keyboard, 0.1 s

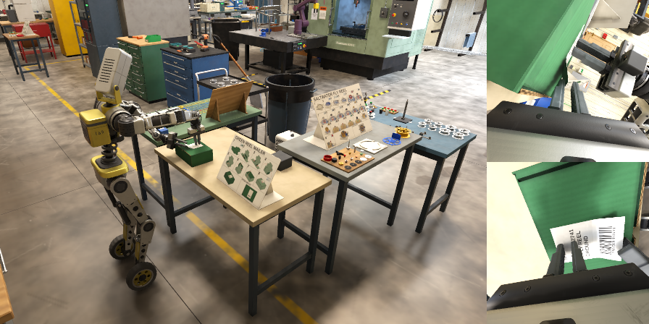R -319 1018 2130, 3 100 2, -81 4 -59, 14. L -399 1006 2086, 95 16 -27, 21 -97 15, 13. Base. Camera 1120, 0 48 88, 100 0 0

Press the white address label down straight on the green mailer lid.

R> a4 r6 s3 x1 L> a14 r5 w4
